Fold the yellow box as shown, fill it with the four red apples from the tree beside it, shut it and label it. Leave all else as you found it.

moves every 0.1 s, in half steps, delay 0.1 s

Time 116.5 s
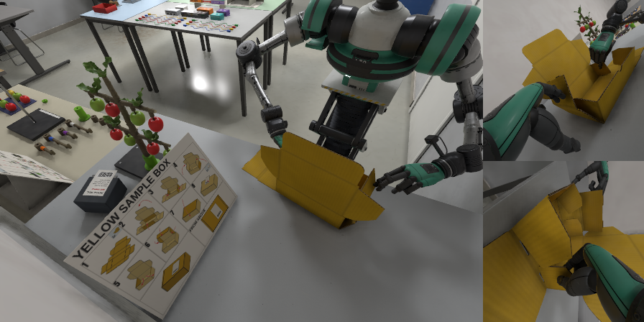C549 R529665377472577442582489444000t514544623i516555625m507545563r490543556l478542551e502611496 L604656352443581487579558518083t515502625i523404626m506404625r490460566l479460559e703638423

L445510568498476510500
L443506564499480506500i501500500
L445502554499486504500
L464500533500492500500
hold
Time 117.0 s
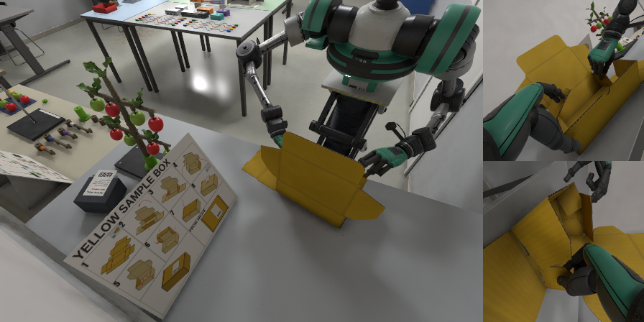C549 R529665377472577442582489444000t514544623i516555625m507545563r490543556l478542551e502611496 L590657368441576475570565531084t515502625i523403625m506404625r490460566l479460559e696643443

Li502501501
L500502498i502502501
hold
hold
Ri511458470 L485502490i501503501
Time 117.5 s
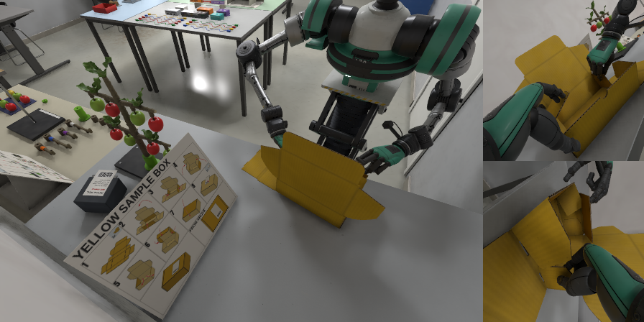C549 R529665377472577442582489444000t514544623i516555625m507545563r490543556l478542551e502611496 L590657369441577474570564531084t515502625i524403625m506404625r490460566l479460559e694644445

L475504478500500500500
L470504471
L470506475501498496500i499503500e458524483
L475510482506498485500t500496501i499501500m500502500e449524488
L481516491513500472500t500490501i500502500m500504500r500500498l500500498e455520475
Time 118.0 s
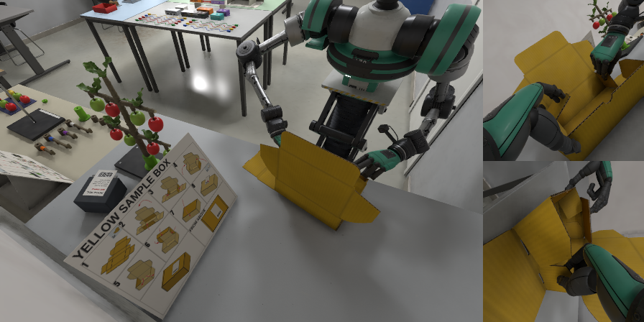C549 R529665377471577442582489444000t515544623i516555625m507545563r490543556l478542551e502611496 L584657363442577474570563532085t515504624i524403625m506404625r490460566l479460559e688648441

L485520494516500464500t500491501i500504501r500500497e467516454
L485526494516500460500t500491501i500507502l500500497
L483536493519500456500t500492501i500509502m500508501r500500497
R504508499502498498500 L483544493521502455500t500495500i501509502m500508501r500500497l501500498
L481554491524502451500t500495500l501499498
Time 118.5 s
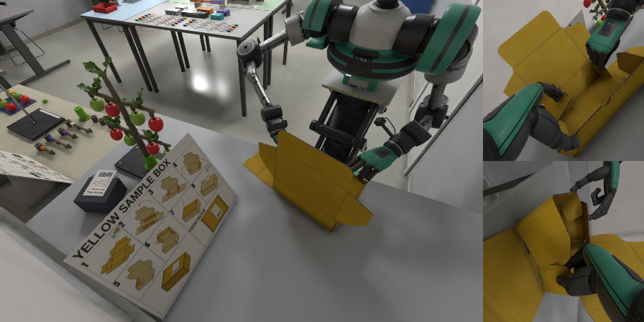C549 R528665378470576442582490444000t516544623i516555625m507545563r490543556l478542551e502611495 L582656363464592483584539538084t516499625i522398624m506403623r490460562l479460556e676652429

L482564489525500447500t499496500i502508502m500505502r500500497l500499498
R495508493502500498500t506539475i509460473 L493506491502500498500t499496500r500499498l500500498
Lt498494501i501511502m499505504l500500499
L501504496499502508500m499505504r499498499
Rt506537476
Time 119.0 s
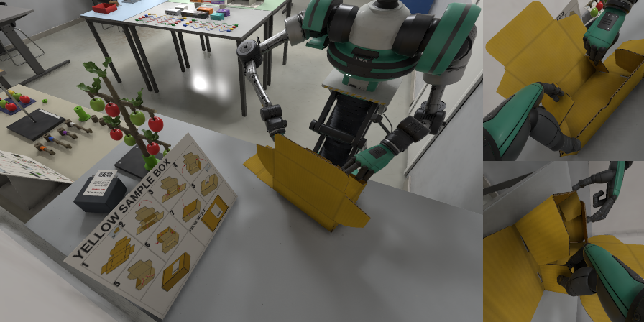C549 R527664377470576442582490443000t515545623i516556626m507545563r490543556l478542551e502611496 L580656362471595486586532539087t517502624i523397624m507403622r490459559l479460554e672653424

hold
R498508500t507535478i510458472
L500500502501500496500t500499499r500500501l500500501
Lt500500499r500501502
Lt500501499r500501503l500501502
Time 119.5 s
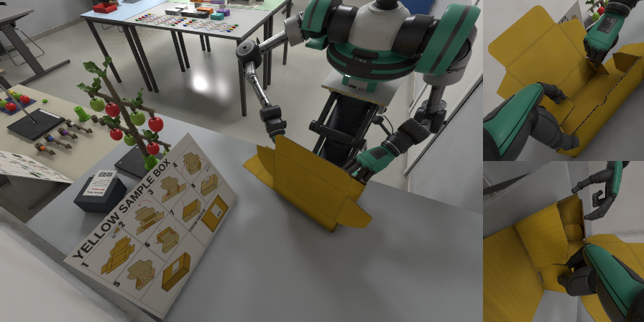C549 R527665377470576442582489444000t515546622i516556626m507545563r490543556l478542551e501610496 L580656362468594486585535539074t515496625i524406625m506407625r490458560l478460554e674653426

Lt500504500i500499500m500498500l501501502
Lt500503500i500501500m501500500r500501505l501501504
Lt500505500i500498500m501496500r500501505l501501504
Lt500501500i500499500m500499500l500500503
R500510502 L502502498499504504500t500495500i500504500m500505500
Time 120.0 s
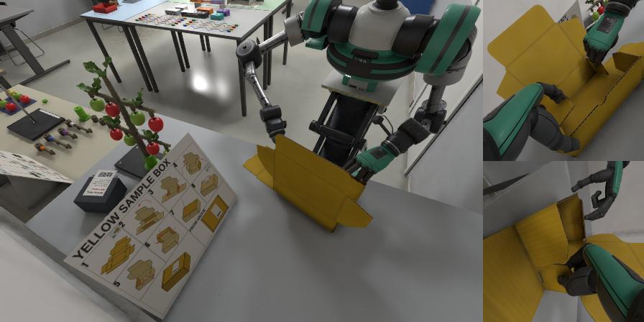C549 R527665377470576442582489444000t515546622i516556626m507545563r490543556l478542551e502610496 L580656362469594486586534539080t515501624i524406625m507405625r490460565l479461559e674653426

R499514504 L502504498497508508500t500495500m500505500
R499518506 L502504498496510512500t500496500m500505500
R497522506 L504506499496512514500i500501500m500501500
R497520504 L505506497494512513500t500489500i500506500m500506499r500500498l500500499
R496518501t506534479i510457471 L503504496494512513500t501477499i499511500m500511499r500500497l501500497
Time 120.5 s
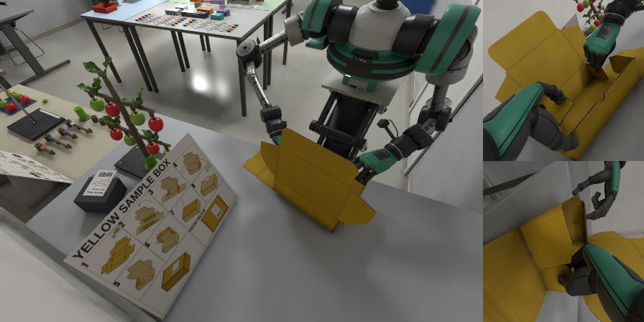C549 R528666378471576442582489444000t514546622i516557626m507545563r490543556l478542551e502611497 L581657362458590486585545529070t515495625i524409625m506410625r490460566l478461560e680651426

L499504494496508510500t501470497i499515500m500514498
L498504489499504506500t501484498i500508500m500507499r500500497l501499497
L494504489t500491498i500511499m500509499r500500497l501499497
L492502489500500502500t499500500m500506501
L491502491499500504500t499502501i500505500m500504501r500500497l500500498
